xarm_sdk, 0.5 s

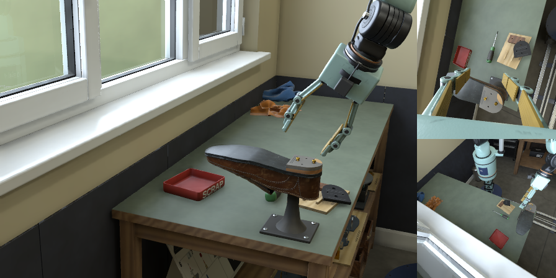R 605 516 1013, 41 -28 -87, -87 15 -46, 102. Base. Camera 691 1876 1429, 12 -94 -31, -99 -13 2
arm.set_servo_cartesian([604.7, 515.7, 1013.3, -151.8, -10.8, -105.2])
arm.set_gripper_position(494)
base.move(0.0, 0.0, 0.0)

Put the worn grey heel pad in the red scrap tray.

arm.set_servo_cartesian([592.0, 557.8, 1029.0, -153.7, -30.8, -70.2])
base.move(0.0, 0.1, 0.0)
